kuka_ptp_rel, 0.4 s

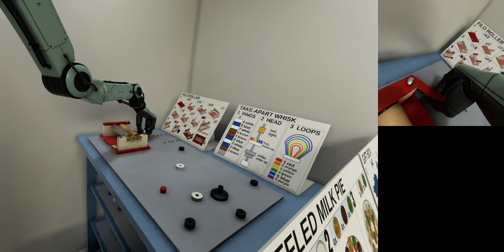R joints -31 24 65 -11 -54 18, 649 334 41, -2 -1 -100, 96 29 -2, 19, tips 20 37 149, 31 75 150, 8 75 149, -13 49 70. Torso joints 840. Base. Camera 123 -541 370, 68 69 -25, 73 -68 13

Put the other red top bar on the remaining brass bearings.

PTP_REL {A1 2.18, A2 -2.49, A3 16.10, A4 6.63, A5 -12.16, A6 -11.71}
GRIP(3.8)
SET_ring({ring_x 0.0, ring_y 2.6, ring_z -2.1})
